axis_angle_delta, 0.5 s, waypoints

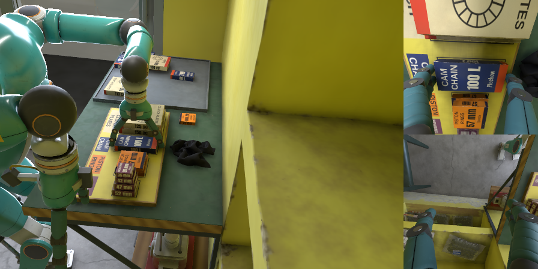R 340 -523 164, 0 -1 -100, 0 100 -1, 126, tips 0 -75 146, 12 74 147, -12 74 147. L 430 -92 33, 0 1 -100, 99 -13 0, 126, tips 0 74 146, 12 -72 147, -12 -72 147. Base. Camera 480 -931 654, 14 81 -57, 99 -11 9

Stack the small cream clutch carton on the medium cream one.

right index: 0.0 0.0 0.0; middle: 0.0 0.0 0.0
left position: -0.1 1.0 3.8; thumb: 0.0 0.1 -0.1; index: 0.0 -0.2 -0.1; middle: 0.0 -0.1 -0.1
base: 0.0 0.0 0.0
